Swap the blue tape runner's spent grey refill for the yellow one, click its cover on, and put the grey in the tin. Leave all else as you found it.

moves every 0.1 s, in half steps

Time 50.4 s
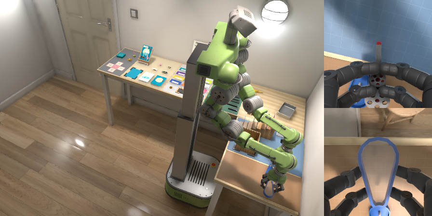C543 R665812424500600500409500542043t518472646i518531646m482523646r482479646e607749475 L694814468500600500598500480000t518508630i518495631m482491632r482509633e653750534

L570510554500464500500t500498499i500503498
L570516554501464498500
L569522556501464498500
L555522545501470498500
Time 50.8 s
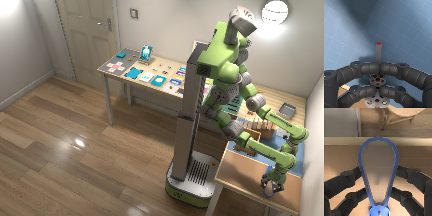C543 R665812424500600500409500542043t518472646i518531646m482523646r482479646e607749475 L709818479500600500600500505000t518508630i518495631m482491632r482509633e660751538

L527522523t500499499
L506518507
L497518501
L497512501
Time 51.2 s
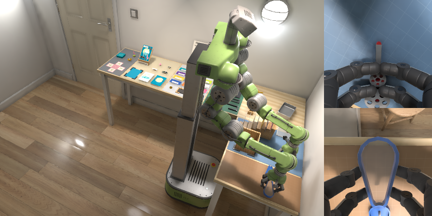C543 R665812424500600500409500542043t518472646i518531646m482523646r482479646e607749475 L711823480500600500600500509000t518508630i518495631m482491632r482509633e661751539

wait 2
Li500502498
hold
Lt500500499i500500499m500505497r500495497
Lt500506500i500493500m500498498r500502498
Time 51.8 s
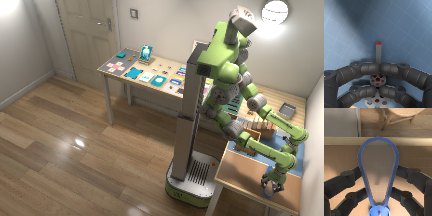C543 R665812424500600500409500542043t518472646i518531646m482523646r482479646e607749475 L711823480500600500600500509000t518509630i518495630m482491632r482509632e661751539

Lt500512502i500485501m500491498r500509498
Lt500513501i500484501m500488499r500512499
hold
Lm500494500r500506500
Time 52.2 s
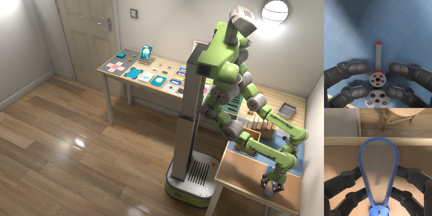C543 R665812424500600500409500542043t518472646i518531646m482523646r482479646e607749475 L711823480500600500600500509027t518522631i518479631m482480631r482520631e661751539

Lt500500499
hold
Lt500499500i500501500
hold
L499486502
L499464502
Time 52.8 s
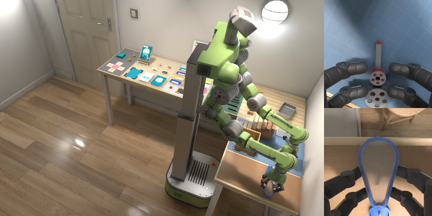C543 R665812424500600500409500542043t518472646i518531646m482523646r482479646e607749475 L711821480500600500600500509026t518521631i518479631m482479631r482521631e661751539

L504446521500488500500
L514436558499468502500
L521434587499454502500
L523434597500448500500
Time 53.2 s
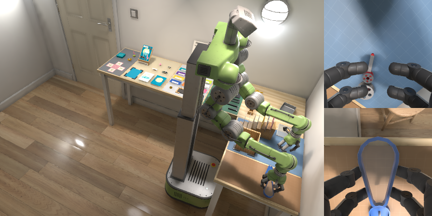C543 R665812424500600500409500542043t518472646i518531646m482523646r482479646e607749475 L714808492500600499595500531026t518521631i518479631m482479631r482521631e660753546

L523436599502446501500
L521436598502444501500
L519448602502438501500
L518470610502432501500
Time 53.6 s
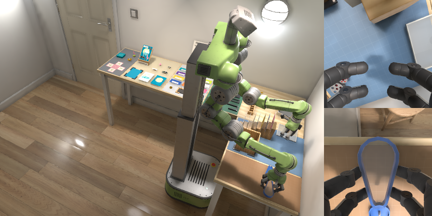C543 R665812424500600500409500542043t518472646i518531646m482523646r482479646e607749475 L718797512501600499574500567026t518521631i518479631m482479631r482521631e658752557

L515486617501426503500
L514492619501424503500
L513492617502422501500
L510496613502422501500
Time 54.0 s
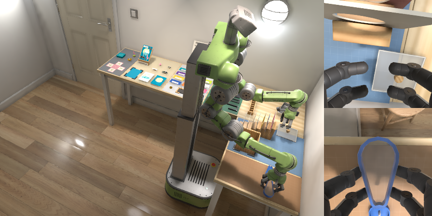C543 R665812424500600500409500542043t518472646i518531646m482523646r482479646e607749475 L721795536500600500529500596026t518521631i518479631m482479631r482521631e655752568

L505500609502422501500e483502540
L505504605502424501500e484506537
L504506602502424501500
L505506600500422500500
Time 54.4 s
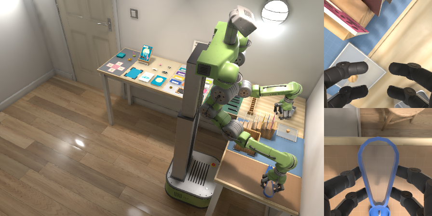C543 R665812424500600500409500542043t518472646i518531646m482523646r482479646e607748475 L723796557500600499474500597026t518521631i518479631m482479631r482521631e651752576

L503510599500422500500
L502512597503424499500
L502516597503424499500
L503516595502422501500
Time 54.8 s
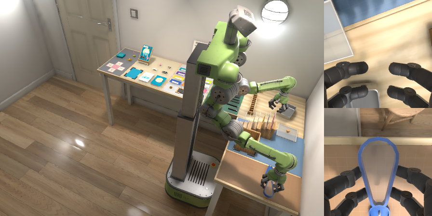C543 R665812424500600500409500542043t518472646i518531646m482523646r482479646e607749475 L724799577500600499427500568026t518521631i518479631m482479631r482521631e648752582

L503518595502422501500
L503516595503424499500
L503518595501424498500e505504524
L503516595501424498500e509504524
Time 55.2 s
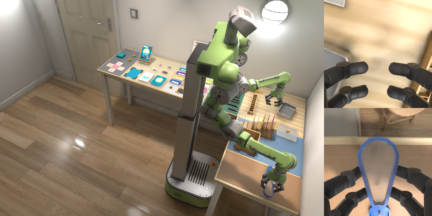C543 R665812424500600500409500542043t518472646i518531646m482523646r482479646e607749475 L725803597500600499402500519026t518521631i518479631m482479631r482521631e649752587

L502518597502424501500e513502525
L500518600502424501500e516498529
L500520602503424499500e517496531
L501518605503422499500e520496535
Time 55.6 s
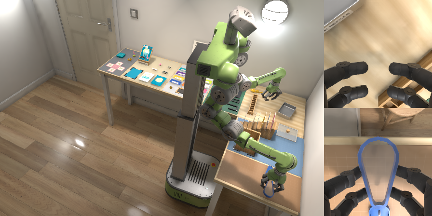C543 R665812424500600500409500542043t518472646i518531646m482523646r482479646e607749475 L725807617499600500406499465026t518521631i518479631m482479631r482521631e652751593

L500518607501424498500e523494538
Re501498498 L498518610501424498500e525496543
L495520613503426499500
L493520612503426499500
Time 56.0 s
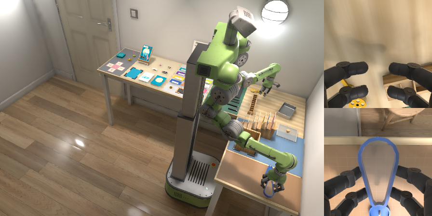C543 R666811424500600500409500542043t518472646i518531646m482523646r482479646e607749475 L725812641500600499438499422026t518521631i518479631m482479631r482521631e657750602

L490520613503428499500
L488520613503432499500
L488514588503448499500
L494504545503474499500
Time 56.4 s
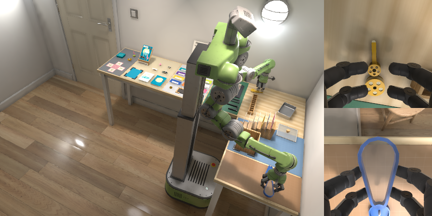C543 R666811425500600500409500542043t518472646i518531646m482523646r482479646e607749475 L723815661500600499477499403026t518521631i518479631m482479631r482521631e662747613

hold
hold
hold
hold
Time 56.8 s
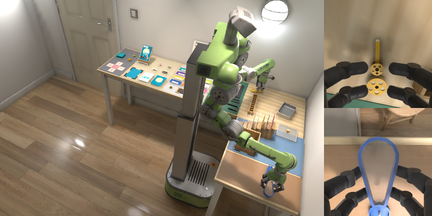C543 R665812424500600500409500542043t518472646i518531646m482523646r482479646e607749475 L723815661500600500477500403026t518521631i518479631m482479631r482521631e662746614

hold
L499500497
hold
hold
hold
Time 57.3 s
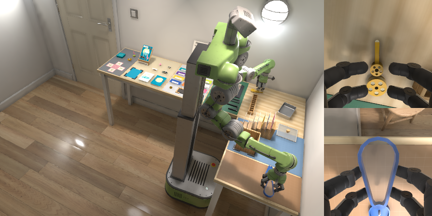C543 R666811424500600500409500542043t518472646i518531646m482523646r482479646e607749475 L723816661500600500477500403026t518521631i518479631m482479631r482521631e662747614

L496516500500498500500
L494534504
L497536503
L497524501
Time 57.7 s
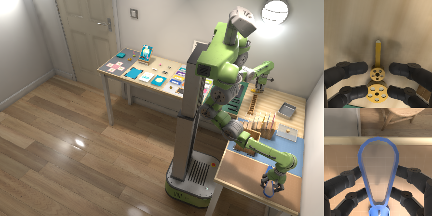C543 R665812424500600500409500542043t518472646i518531646m482523646r482479646e607749475 L723821661500600500478500403026t518521631i518479631m482479631r482521631e663748614

L498516499
L498514499
hold
hold
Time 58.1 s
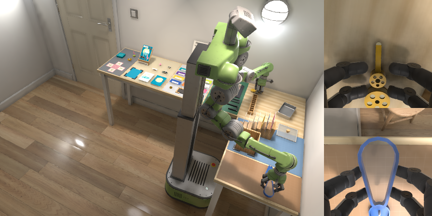C543 R666812424500600500409500542043t518472646i518531646m482523646r482479646e607749475 L723824661500600500478500403026t518521631i518479631m482479631r482521631e663749614

L496498498
hold
Lt500497500i500503500m500503500r500497500
Lt500495500i500506500m500505500r500495500
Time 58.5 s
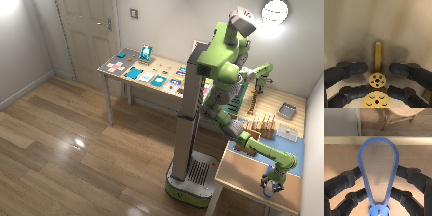C543 R666812424500600500409500542043t518472646i518531646m482523646r482479646e607749475 L723824661500600500478500403025t518521631i518480631m482479631r482521631e663749614

Lm500505500r500495500
Lt500497500i500506500m500505500r500495500
Lt500497500i500506500m500505500r500495500
Li500506500m500505500r500495500
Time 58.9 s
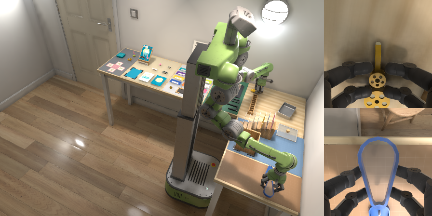C543 R666812424500600500409500542043t518472646i518531646m482523646r482479646e607749475 L723824661500600500478500403013t518516631i518487631m482485631r482515631e663749614

Lt500497500i500506500m500505500r500495500
Lt500496500i500506500m500505500r500495500
Lt500496500i500506500m500505500r500495500
Lt500496500m500505500r500495500
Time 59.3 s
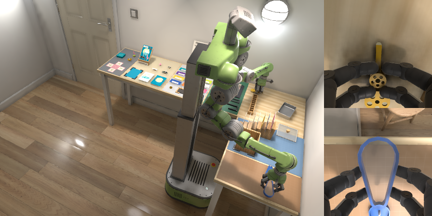C543 R666812424500600500409500542043t518472646i518531646m482523646r482479646e607749475 L723824661500600500478500403002t518511631i518493631m482490631r482510631e663749614

Lt500496500m500506500r500494500
L498500499t500495500i500501499
L498500499t500495499
L498492499t500499499i500503498m500505497r500495497
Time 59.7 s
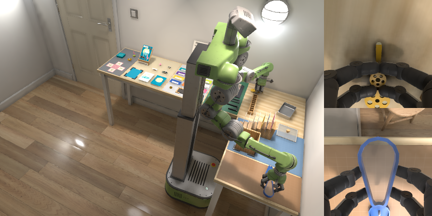C543 R665812424500600500409500542043t518472646i518531646m482523646r482479646e607749475 L723823661500600501478500403000t518507631i518494632m482491633r482509633e663749614

L498482499t500498498i500505497m500507496r500493496
L498470499
L501464492498504499500
L515464454498526499500
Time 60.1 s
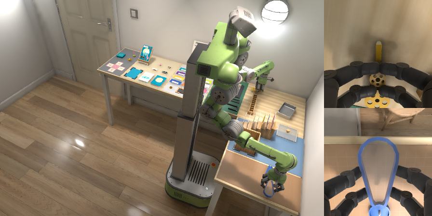C543 R666811425500600500409500542043t518472646i518531646m482523646r482479646e607749475 L723819661500600500477500403000t518507631i518495631m482491633r482509633e662747614

Rt500532485r500541479 L531470413500552500500
L537474390500568500500
L536474385500572500500
L532476385500572500500
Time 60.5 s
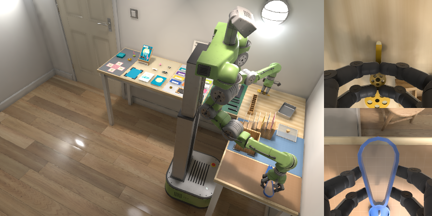C543 R666812424500600500409500542043t518472645i518531646m482523646r482479646e607749475 L730813641500600500439501421000t518507631i518495631m482491633r482509633e662748604

L529478386499572502500t500499499
L525480387497572501500
L523480386497572501500i500503498
L519480386498572499500
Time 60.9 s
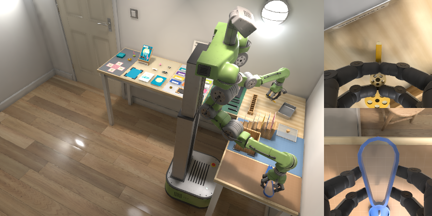C543 R666812424500600500409500542043t518472645i518531646m482523646r482479646e607749475 L736809617500600501408500462000t518508631i518495631m482491633r482509633e662748595

L516480387498572499500
L511480389497572501500
L510480391499574502500
L505482391500574500500
